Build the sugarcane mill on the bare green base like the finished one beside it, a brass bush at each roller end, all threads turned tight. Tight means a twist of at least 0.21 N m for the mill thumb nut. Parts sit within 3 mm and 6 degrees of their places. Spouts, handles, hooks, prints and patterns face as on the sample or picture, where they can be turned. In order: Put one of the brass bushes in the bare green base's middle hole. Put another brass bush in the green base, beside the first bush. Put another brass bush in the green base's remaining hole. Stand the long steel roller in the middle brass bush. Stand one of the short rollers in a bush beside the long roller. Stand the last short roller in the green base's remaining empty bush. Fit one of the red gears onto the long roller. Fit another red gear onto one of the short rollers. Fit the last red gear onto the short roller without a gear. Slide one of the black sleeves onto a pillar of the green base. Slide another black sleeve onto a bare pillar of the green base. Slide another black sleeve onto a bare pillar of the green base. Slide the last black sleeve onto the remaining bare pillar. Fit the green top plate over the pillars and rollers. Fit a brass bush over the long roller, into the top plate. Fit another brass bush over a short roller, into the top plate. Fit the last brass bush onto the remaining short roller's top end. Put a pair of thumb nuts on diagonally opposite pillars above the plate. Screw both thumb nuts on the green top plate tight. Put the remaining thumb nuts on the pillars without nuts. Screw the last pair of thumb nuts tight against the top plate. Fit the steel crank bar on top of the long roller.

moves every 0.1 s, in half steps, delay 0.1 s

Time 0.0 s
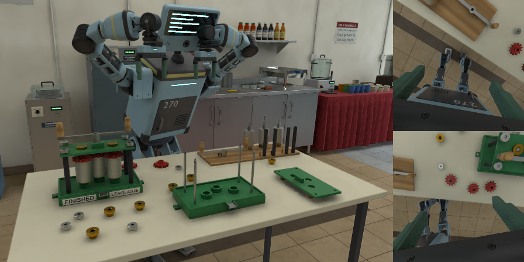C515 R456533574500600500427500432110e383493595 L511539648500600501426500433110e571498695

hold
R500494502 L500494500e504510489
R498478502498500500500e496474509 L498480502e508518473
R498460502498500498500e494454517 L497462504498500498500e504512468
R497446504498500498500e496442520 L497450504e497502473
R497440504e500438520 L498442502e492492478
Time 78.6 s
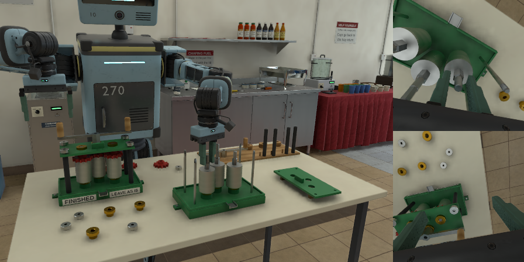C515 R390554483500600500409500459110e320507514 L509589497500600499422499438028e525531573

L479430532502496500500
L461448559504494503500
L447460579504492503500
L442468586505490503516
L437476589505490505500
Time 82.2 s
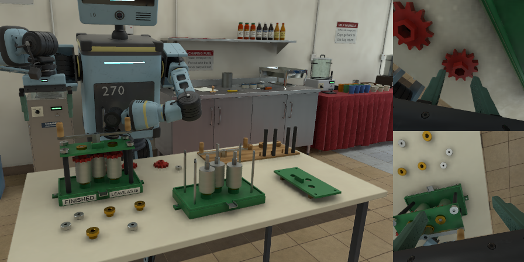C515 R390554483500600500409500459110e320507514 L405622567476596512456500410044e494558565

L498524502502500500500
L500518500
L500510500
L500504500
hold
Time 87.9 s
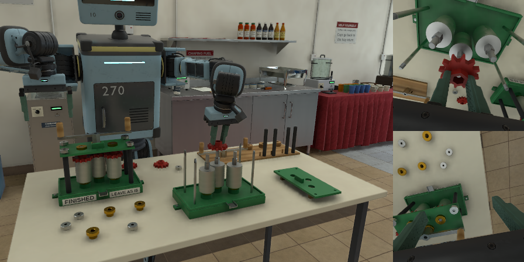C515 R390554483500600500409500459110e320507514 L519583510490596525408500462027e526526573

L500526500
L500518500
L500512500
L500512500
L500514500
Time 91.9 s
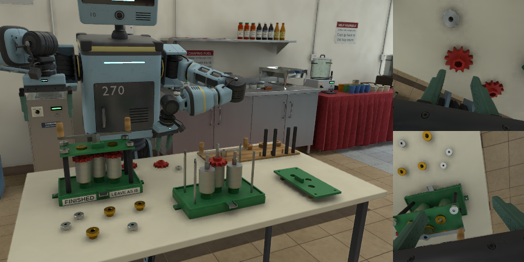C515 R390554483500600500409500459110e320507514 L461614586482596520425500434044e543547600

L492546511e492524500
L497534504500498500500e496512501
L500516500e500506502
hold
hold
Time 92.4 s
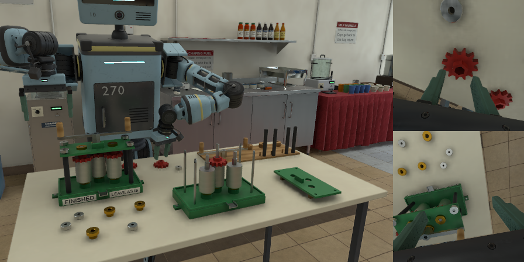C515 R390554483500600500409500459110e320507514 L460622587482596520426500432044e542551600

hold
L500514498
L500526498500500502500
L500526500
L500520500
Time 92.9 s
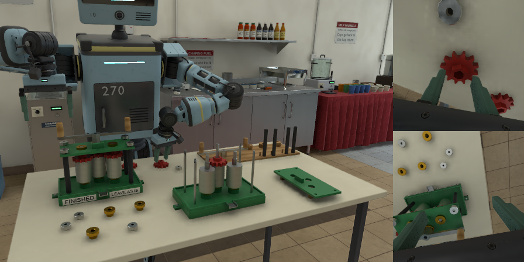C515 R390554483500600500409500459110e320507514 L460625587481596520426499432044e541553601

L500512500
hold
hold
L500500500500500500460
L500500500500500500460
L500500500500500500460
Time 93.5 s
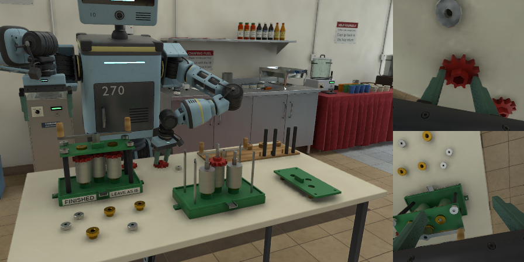C515 R390554483500600500409500459110e320507514 L460627587481596519426499432037e541554601

L500500500500500500470
hold
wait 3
L503480496
L508458489500496500500
L522440474500488500500
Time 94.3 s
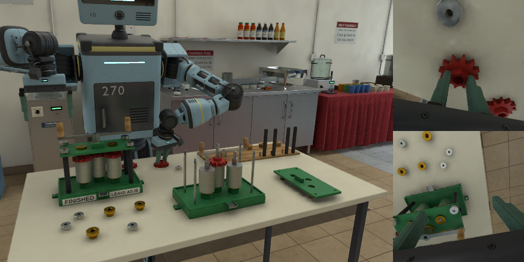C515 R390554483500600500409500459110e320507514 L461624586481596519427499432027e542551601

L539432459500482500500
L550432445500480500500
L558434438500478500500
L560438435500478500500e520450520
L563440433500476500500e515452515
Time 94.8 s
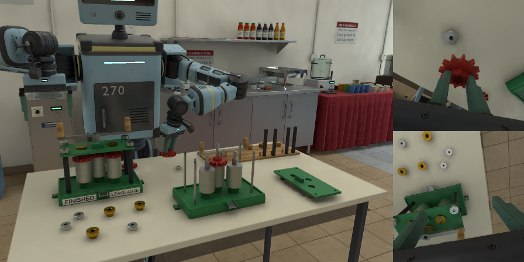C515 R390554483500600500409500459110e320507514 L473607573478596516440499420027e549538607

L563442433500476500500
L565444432500476500500
L565446430500476500500
L565446432500476498500
L565446430500476498500
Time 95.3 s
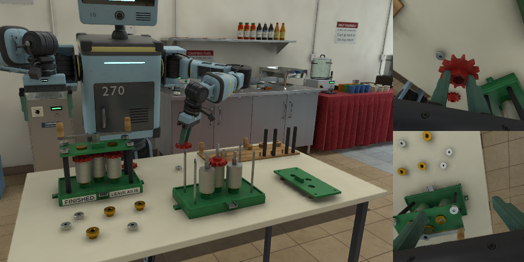C515 R390554483500600500409500459110e319507514 L491592554475596511460499408027e551529609

L563448429500476500500
L565452430500476500500e493476482
L568452428498476500500e491474476
L568454428498476500500e488478471
L568456426500476500500e485482464
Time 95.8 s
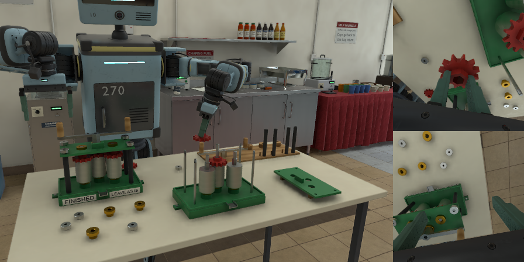C515 R390554483500600500409500459110e320507514 L509578534473596505482500402027e549524604

L570460427500476498500e480482457
L571470425500474498500e473486452
L568480426498474500500
L565496432498476500500
L549524449500482498500
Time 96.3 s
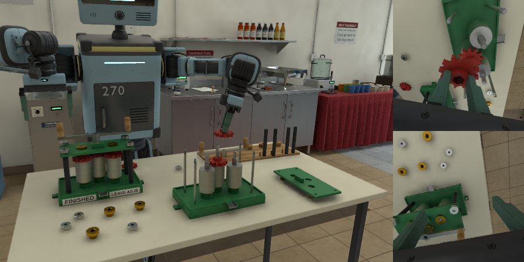C515 R390554483500600500409500459110e320507514 L528570513473596498505500400027e541521590

L531542468500488498500
L515544485498492498500
L505534497
L500518500
hold
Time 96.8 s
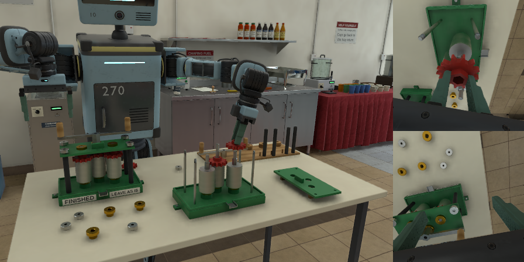C515 R390554483500600500409500459110e320507514 L534579507474597496514499401027e538525586

hold
hold
hold
L500504502500504502500
L498512502
L498524500
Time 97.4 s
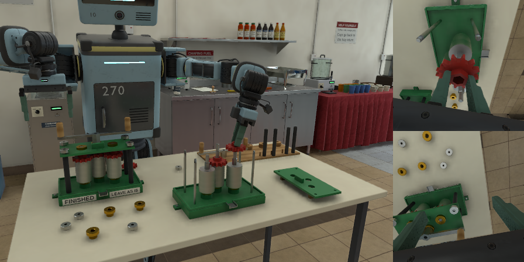C515 R390554483500600500409500459110e320507514 L534580507474596496512499401027e538526586

L500532500500502500500
L502530500
L500522500
L500514500
L500512500500498500500
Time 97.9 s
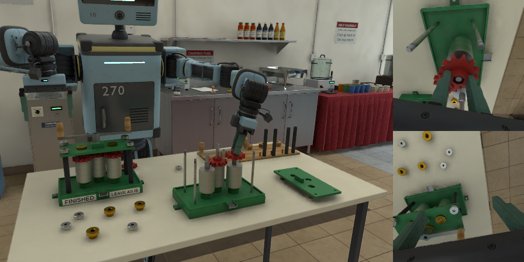C515 R390554483500600500409500459110e320507514 L534588507473596496511499401027e537529585

L500512500
L500514500500496500500
L500514500
L500512500
L500512500
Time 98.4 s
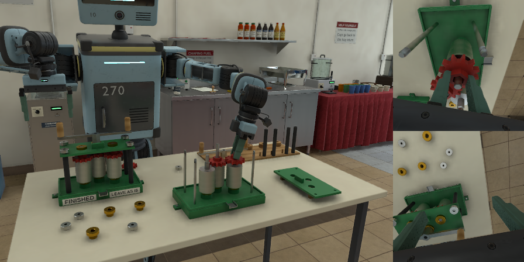C515 R390554483500600500409500459110e320507514 L534592507473596496514499401027e537531585

L500514500
hold
L500502502
hold
hold
L500502500500500500512
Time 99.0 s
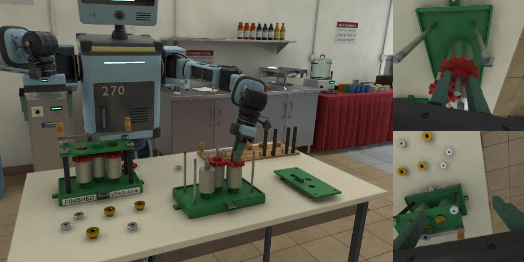C515 R390554483500600500409500459110e320507514 L534594507473596496514499401027e537532585

hold
hold
hold
L500496500
L500480500
L498460502
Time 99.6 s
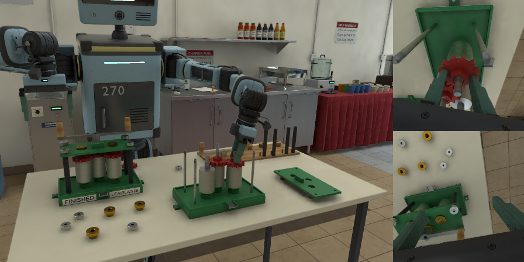C515 R390554483500600500409500459110e320507514 L534594507473596496514499401039e537531586

L491438506500498498500
L479424514501496496500
L458426528501494496500
L436444542501494496500
L424466552503492496500e526474542
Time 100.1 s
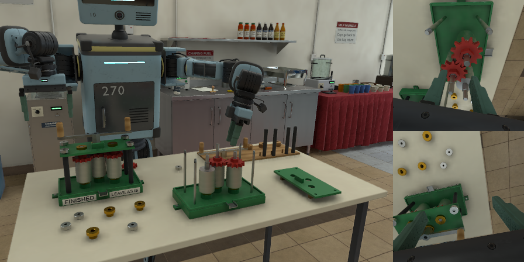C515 R390554483500600500409500459110e320507514 L527576512476597495517499401039e543523593

L417482557503492496505
L415498558503492496500
L413508558503492495500
L413514556501492494500
L415518556501492496500
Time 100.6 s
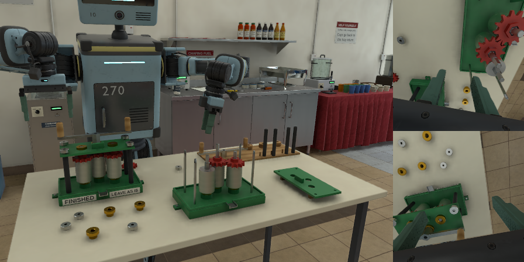C515 R390554483500600500409500459110e320507514 L504574528482598495524500403044e547520600

L417524557503492496500
L415528556503492496500e494498489
L417528555503492496500
L419528555503492496500
L419532555503492495500
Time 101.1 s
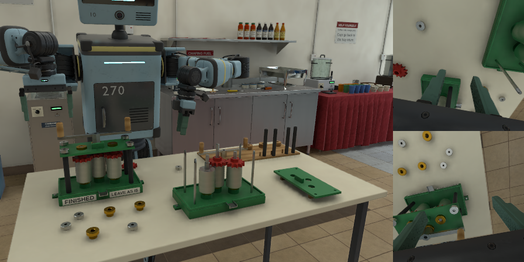C515 R390554483500600500409500459110e320507514 L481581544486599496532501405044e545521597

L419534555503492495500
L417534555503492496500
L420536553501490496500
L420538553501490496500e451520439
L422538553503492496500e442522435
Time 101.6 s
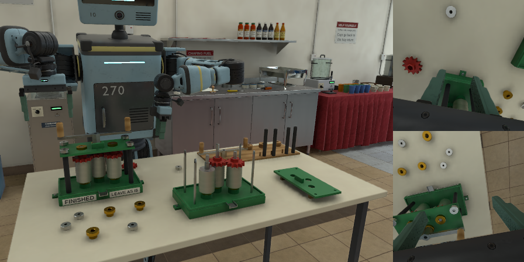C515 R390554483500600500409500459110e320507514 L459591559492600497539501408044e535526583

L422542553503492495500e434534435
L422546551503492495500e425544440
L424548550503492496500e421548447
L428554551503492496500
L434560546503492496500
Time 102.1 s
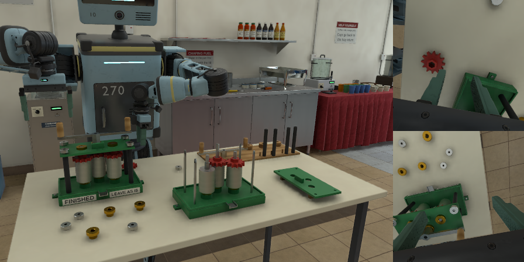C515 R390554483500600500409500459110e320507514 L438603574497600500546501411044e514538567

L441564539503494496500
L458564528500496498500
L474558519500496498500
L488544510
L498530502
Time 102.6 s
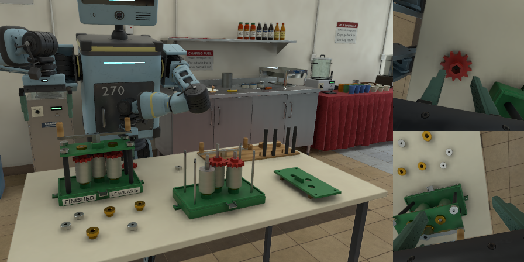C515 R390554483500600500409500459110e320507514 L426619582500600501551501414044e501552564

L500516500
hold
L500500500
hold
L500502500
L500514500
L500526500
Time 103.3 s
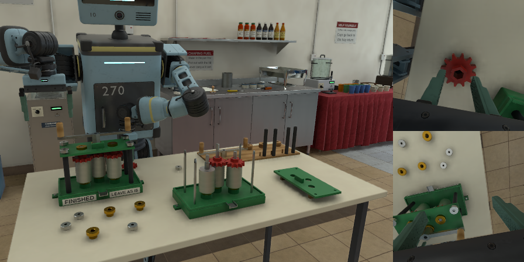C515 R390554483500600500409500459110e320507514 L426623582499600501551501414044e501554565

L500526500
L500520500
L500512500
hold
hold
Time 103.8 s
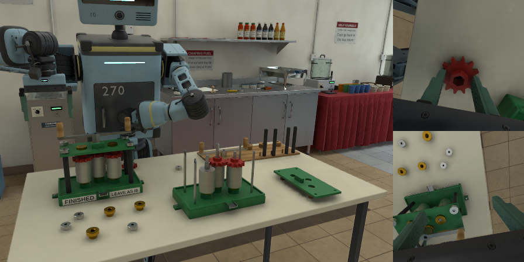C515 R390554483500600500409500459110e320507514 L426628582499600501551501414044e500556566

L500500500500498500460
L500500500500498500460
L500500500500500500460
hold
hold
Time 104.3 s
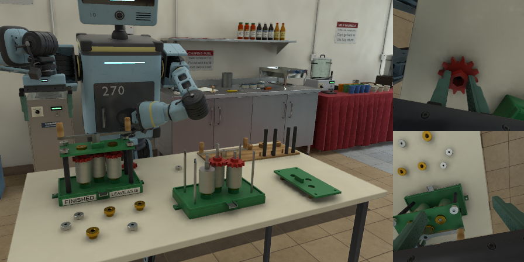C515 R390554483500600500409500459110e320507514 L426628582499600501551501414027e500557566

hold
L500478500500502500500
L503454496500506500500
L508430489500512500500e513446484
L518414481500516500500e524430484
L532408466500522500500e540422494
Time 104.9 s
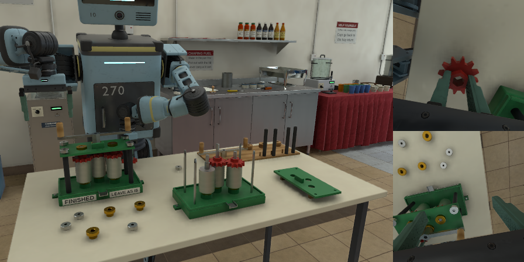C515 R390554483500600500409500459110e319507514 L427617580499600501545501411027e503546564

L544416456502526500500e554422505
L554424446500530500500
L561434441500532500500
L566442436500532500500
L569448432500532500500
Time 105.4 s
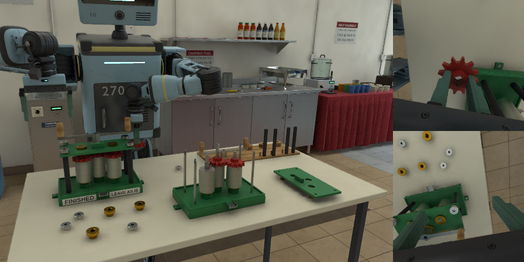C515 R390554483500600500409500459110e319507514 L441596567499600501520501402027e520527569

L569454430500532500500
L572460429498534500500
L572466427498536500500
L572468427500534498500
L574470425500534498500
